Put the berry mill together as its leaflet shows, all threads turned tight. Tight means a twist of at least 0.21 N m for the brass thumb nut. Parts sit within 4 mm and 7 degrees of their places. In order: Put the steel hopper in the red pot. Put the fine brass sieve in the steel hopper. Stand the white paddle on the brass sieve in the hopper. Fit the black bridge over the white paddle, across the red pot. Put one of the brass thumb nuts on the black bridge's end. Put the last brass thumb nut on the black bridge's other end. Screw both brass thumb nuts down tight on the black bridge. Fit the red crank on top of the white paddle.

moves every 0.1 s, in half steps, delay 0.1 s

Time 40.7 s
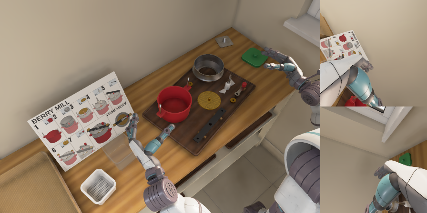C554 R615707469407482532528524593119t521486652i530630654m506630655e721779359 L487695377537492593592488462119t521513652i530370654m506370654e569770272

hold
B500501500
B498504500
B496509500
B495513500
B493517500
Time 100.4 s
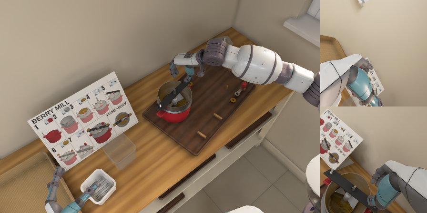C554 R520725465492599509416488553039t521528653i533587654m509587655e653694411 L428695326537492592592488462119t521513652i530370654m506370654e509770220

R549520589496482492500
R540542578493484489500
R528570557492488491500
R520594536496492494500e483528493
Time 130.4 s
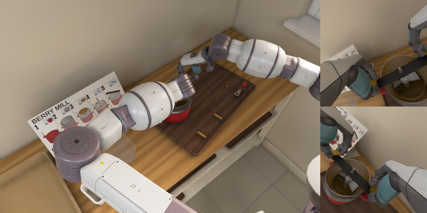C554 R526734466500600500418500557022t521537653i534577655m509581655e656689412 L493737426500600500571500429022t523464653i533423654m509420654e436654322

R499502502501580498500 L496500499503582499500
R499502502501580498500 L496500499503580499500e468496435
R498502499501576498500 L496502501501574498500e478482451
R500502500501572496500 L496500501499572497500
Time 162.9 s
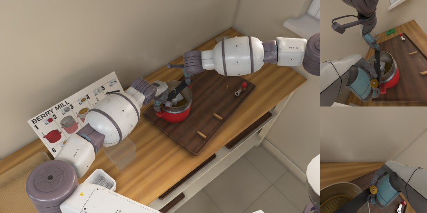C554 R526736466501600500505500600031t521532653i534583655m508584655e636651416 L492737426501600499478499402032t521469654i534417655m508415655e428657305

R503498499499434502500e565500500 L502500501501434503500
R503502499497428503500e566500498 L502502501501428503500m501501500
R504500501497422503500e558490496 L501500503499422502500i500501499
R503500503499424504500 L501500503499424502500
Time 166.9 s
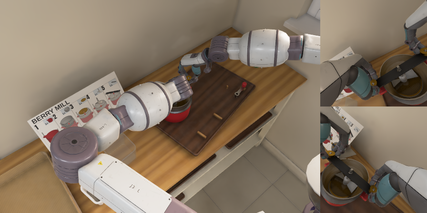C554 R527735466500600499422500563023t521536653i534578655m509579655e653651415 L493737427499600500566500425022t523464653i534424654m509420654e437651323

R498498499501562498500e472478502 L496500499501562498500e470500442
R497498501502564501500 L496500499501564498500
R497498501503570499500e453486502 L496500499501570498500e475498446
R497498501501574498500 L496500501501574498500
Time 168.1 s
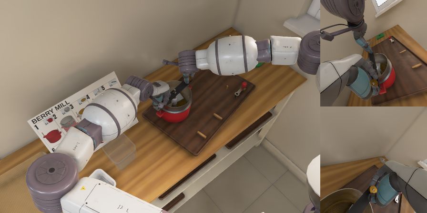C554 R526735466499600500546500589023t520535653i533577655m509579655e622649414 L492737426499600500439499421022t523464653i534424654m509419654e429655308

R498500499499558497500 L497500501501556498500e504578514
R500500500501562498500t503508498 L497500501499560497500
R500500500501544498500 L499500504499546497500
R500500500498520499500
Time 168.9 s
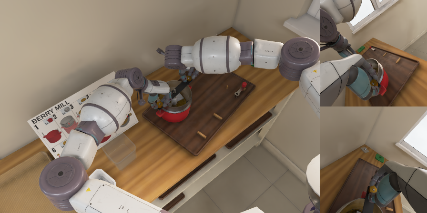C554 R526735466500600500578500563023t522536653i534578655m509579655e610654412 L492737426500600500413500451022t522464653i534424654m509419654e430667312

R500500500498492499500t499500500i499500500m500501500e502490501 L501500503500494500500t501500500i500499500m500499500
R500500500500476500500t500499500i499500500e520482504 L501500503500474500500t500500499
R500500500500454500500t500499500i500501500m500501500 L499500502500452500500t500500499m500499500
R500500500500440500500t500499500m500501500 L500500500500440500500t500500499i500498500m500498500e487468469
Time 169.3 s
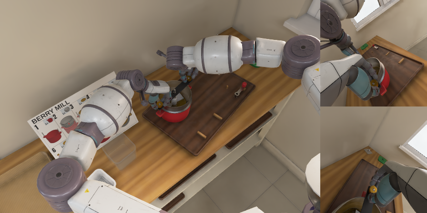C554 R526735466501600500564500577026t522534653i533579655m509581655e615651413 L492737426500600500424500435024t522465653i534423654m509419654e429665309

R503498499499438502500t500498500i500502500m500502500 L502498501500438500500t500502500i500498500m500497500
R503498499499440502500t500497500i500503500m500503500 L502496501502440501500t500503500i500497500
R503504499497440501500e563488508 L502502501500440500500i500498500m500499500e494496487
R500502500499440502500t500499500i500503500 L500502500500440500500t500501500i500496500e497522491
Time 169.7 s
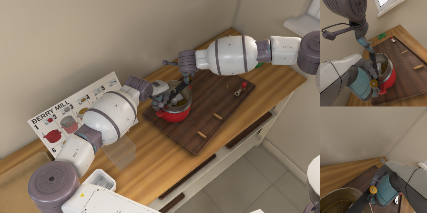C554 R526735466501600500524500597031t521532653i533581655m509584655e628648415 L492737426500600500460500408030t522468653i534420654m509416655e427660305

R500500500499438502500t500501500 L497502501499438502500
R500498500499436502500 L497498501501436503500
R503502499497434501500e566504502 L502500501502434501500
R504502501497430503500 L504500501502428501500
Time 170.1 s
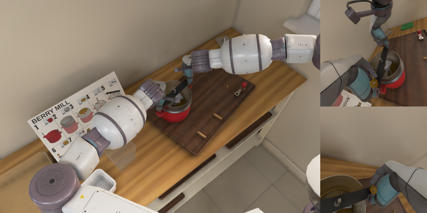C554 R526735466501600500482500598031t522532653i533583655m509584655e637647415 L492737426500600500500500400031t522468653i534417654m509416655e428663305

R502500501497424503500e558494497 L501500503499424502500
R501498503499426504500 L499498504499424502500
R501498503499434504500e535502496 L501500503499434502500e528502557
R504504501497442501500 L500504500497442501500
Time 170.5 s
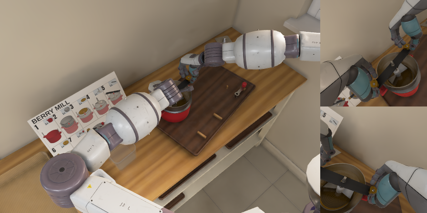C554 R527735466501600500430500571031t522532653i533583655m509584655e650647415 L492737427501600501556500417031t522468653i534417654m509416655e432666316

R499498502499444502500 L500500500497444503500
R501500503497446501500 L501502498497444503500e532506557
R501502503497446501500 L502502501497446501500
R499500502497446501500e508584502 L501500503497446501500
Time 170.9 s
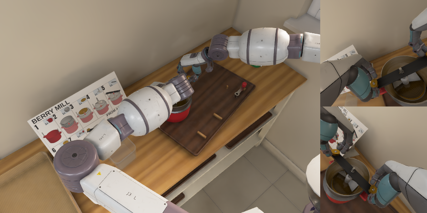C554 R527735466501600501409501542031t522532653i533583655m509584655e653651415 L492737427500600501582500443031t522468653i534417654m509416655e437667324

R498502499497446501500e497604501 L500502500497444501500
R502504501497442501500e482598498 L501504498496440501500e537498554
R501502503497436501500 L500502500496436501500e542472558
R500500500497446501500 L502498501497446501500e538456550
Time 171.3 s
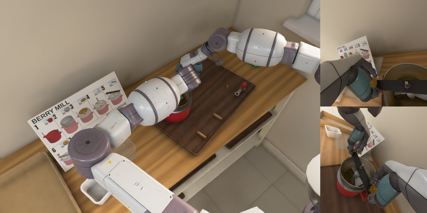C554 R527735467500600500400500494031t522532653i533583655m509584655e650673416 L492737428500600501599500488031t522468653i534417654m509416655e446666337

R498500499498462499500 L503500499497462501500e530460537
R499500497501480498500 L501500498496480501500
L499498497498492499500
hold
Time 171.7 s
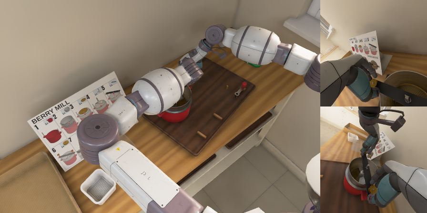C554 R527735466500600501403500476031t522532653i533583655m509584655e645675416 L492737428500600500600500507031t522468653i534417654m509416655e450661342

R500500500498500499500
hold
hold
hold
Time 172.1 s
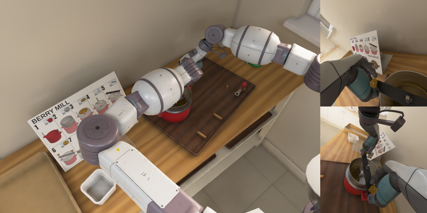C554 R527735466500600500403500476031t522532653i533583655m509584655e645675416 L492737427500600500600500507031t522468653i534417654m509416655e450661342

hold
Rt500504500i500497500m500496500 L499500502t500498500i500502500m500503500e505486504
Rt500506500i500494500m500494500 L499500502500502500500t500496500i500505500m500505500e505476504
R502500501500502500500m500494500 Lm500505500e503476503
R503504499500504500500t499500500i500494500m500494500 L501502498498504499500t499497500i500505500m500500499
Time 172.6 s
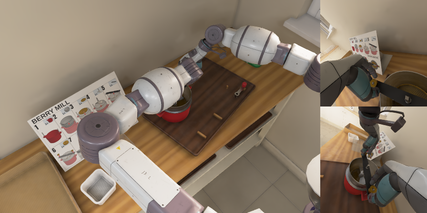C554 R527735466500600500403500476025t522535654i533580655m509580655e645675416 L492737428500600500600500506026t522465653i534420655m509419655e450657342

R500502500500508500500t500503499i500498499m500498499 L502500501500508500500t499502500i500505500e500486500
R500500500500514500500t501507498i500498499m499496498 L499500502500514500500t499501500i499500500m500502499
R502500501500534500500t501509498e534474500 L500500500500534500500t500497499i499500499m500504499
R502500501502554501500 L501498498500554500500t500497500m500503500
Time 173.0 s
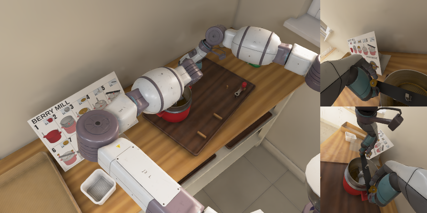C554 R527735466500600499401500485023t521535653i534578655m509578655e648673416 L492737428500600500600500497025t521466653i534423655m509419654e449655340

R501498498502564501500t501507499e542450499 L501496498500562500500
R501500498502562501500i499497499 L501498498500562500500t500498500i500501500
R498500499502558501500 L500500500503558499500t500497499m500503499
R500500500500556500500e504442499 L498502499503556499500t500496499i500502500
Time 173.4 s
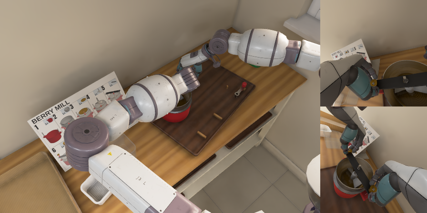C554 R527735466500600500405500530022t521537653i534579655m509579655e655662415 L492737427499600499589500454023t522465653i533422654m509420655e441653331

R500498500500556500500e492436499 L498500499501556498500i500502500m500504499
R498500499502558501500 L498500499501558498500t499495499
R498500499502562501500 L498500499501560498500
R500500500503564499500e472480502 L498500499501562498500
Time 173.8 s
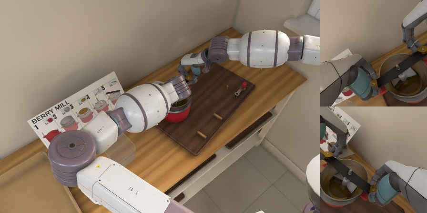C554 R527735466500600500426500567022t521536654i534579655m509579655e653653415 L492737427499600499561500421023t522465653i534423654m509421654e435653320

R497498501501566498500 L497500501501566498500
R497498501501570498500e451490501 L496500501501570498500e475500446
R497500501501574498500 L496502499501574498500
R497498501503570499500e437494501 L497502501501570496500e486492466
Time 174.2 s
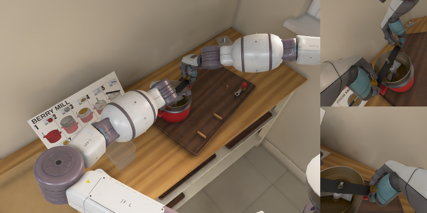C554 R527735466500600499468500595023t522536654i534579655m509579655e643651416 L492737427499600499514499401023t522465653i534423654m509421654e430653310

R498500499501564498500 L496502501501562496500
R498500499501558498500 L497500501501556498500
R497500501501556498500e438500497 L497502501499554497500
R497498501501556498500 L497502501499554497500
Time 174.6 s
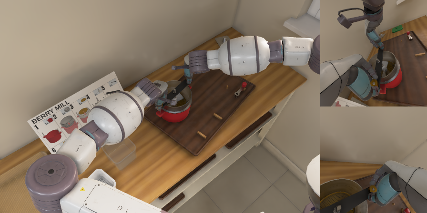C554 R527735466499600500514500599023t521536654i534579654m509578655e632651416 L492737427499600500469500405023t522465653i534423654m509421654e429652307

R497498501499556496500 L497500503499554497500
R498500499499556497500 L497500503499554497500e500558506
R498500499499556497500 L497502501499556497500e503580511
R497500501499558497500 L496502501499560497500e510572522
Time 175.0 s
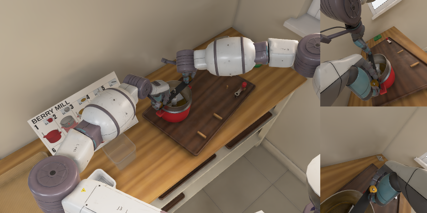C554 R527735466499600500553500585023t521535654i533578654m509578655e619654414 L492737427499600500434500425023t523465653i534423654m509421654e429663308

R499500502499558497500 L497502501499558497500
R500498500501538498500 L499502502499538497500
L502502501498514499500
R501498498498502499500
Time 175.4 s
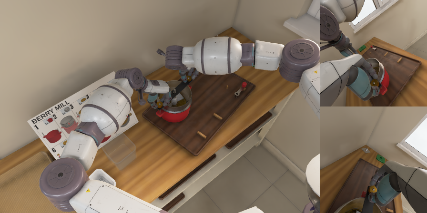C554 R526735466500600501577500564023t520535654i533578654m509578655e612657413 L492737427500600501413500451023t522464653i534422655m509421654e431669312

hold
L500502500
hold
L500502500
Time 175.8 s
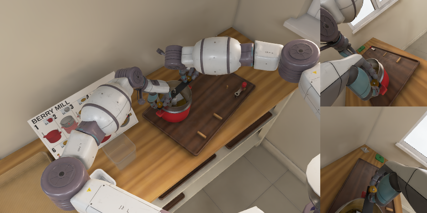C554 R526735466500600500577500563023t521535654i533578654m509578655e611657413 L492737427500600500413500452023t522465653i534422655m509422654e431669312

L500504500
Lt498495499i499504499m500501500
Rt503508498m501498499
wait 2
R499500502500498500500t501503499i500498499m500498499 L500502500500496500500t499498500i500501500
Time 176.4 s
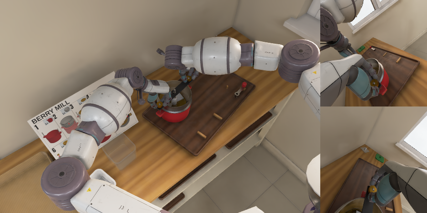C554 R527735466500600500577500563023t522536654i533579654m509579655e611657413 L492737427500600500413500451023t521465653i533422655m509421654e431669312

R499500502500490500500t499500500i500499500m499500500e506490502 L500502500500488500500t501500500i500499500m500501500
R499498502500468500500t499499500i500501500e530480505 L500502500500468500500m500499500
R500498500500448500500m500501500 L500502500500448500500t501501500i500499500
R503498499499438502500t500499500i500502500m500501500 L500500500500438500500i500499500m500498500
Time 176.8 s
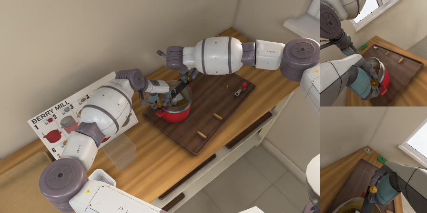C554 R526735466501600500570500572025t521534654i534579654m509579655e614655413 L492737427500600500419500442024t521466653i534421655m509421655e430668310

R503500499499438502500t500499500m500502500e567480509 L502498501502438501500t500502500i500499500m500498500e489468475
R502500501499440502500t500496500i500504500m500504500 L500498500502440501500t500503500i500497500m500497500
R500500500499440502500i500502500 L500498500502442501500t500502500e494504486
R500502500499440502500t500498500i500502500 L500502500500440500500i500497500m500498500e497530491
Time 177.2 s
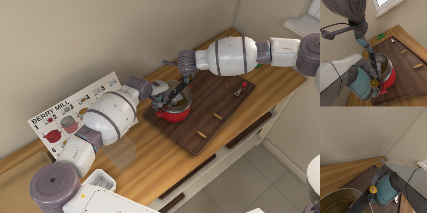C554 R527735466501600500526500597031t521532654i534582654m509583655e630651416 L492737427500600499458499409030t521468653i534419655m509418655e427663305

R500502500499438502500 L499502502500434500500t500499500
R502498501499434502500t500501499e567496501 L499496504501432503500
R504502499497430501500 L501498503501430503500
R504500501497424501500t500501500e562496497 L502498501501424503500
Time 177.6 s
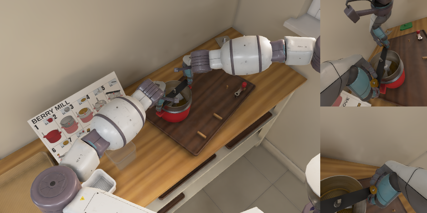C554 R526735466501600500478500598032t521531653i534583654m509584655e643650416 L492737427501600499505499400031t521468653i534417655m509416655e428667307

R502502501497420503500e554492496 L502500501499420502500
R501500503499426504500 L499500502499426502500
R501502503499438504500 L499502502499436502500
R501500503497442501500e521516500 L501500503499442502500e528504555
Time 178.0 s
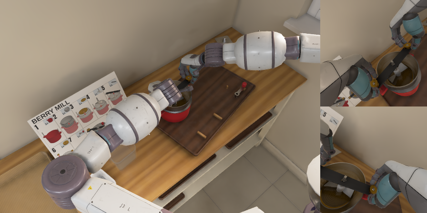C554 R527735466501600501430500571032t521532653i534583654m509584655e652651415 L492737427501600500557499418031t521468653i534417655m509416655e433669317

R499498502497444501500 L502500501499444504500
R499500502497444501500 L500500500497444503500
R500504500497444501500e506572502 L500500500497444501500
R499502502497446501500e503594499 L499500502497446501500
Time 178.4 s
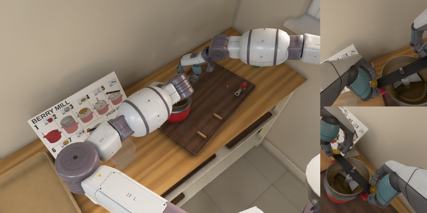C554 R527735466501600501409501541032t521532653i534583654m509584655e654655415 L492737427501600501583500444031t521468653i534417655m509416655e438670325

R501504503497442501500e488602498 L502502501497442501500e538504552
R502502501497436501500 L502502501497436501500e542480560
R500500500497442501500 L502500501497442501500e539460555
R498498499500456500500 L502498501497456501500e533456542
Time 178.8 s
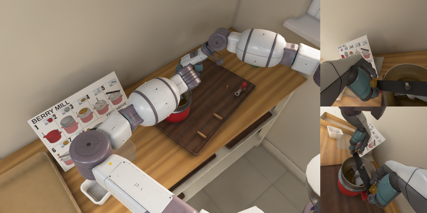C554 R527735466500600500400500492032t521532653i534583654m509584655e649675416 L492737428500600501600500490031t521468653i534417655m509416655e447668338

R500500500500474500500 L501500498497474501500
R499500497 L499498497497490501500e509488511
hold
hold
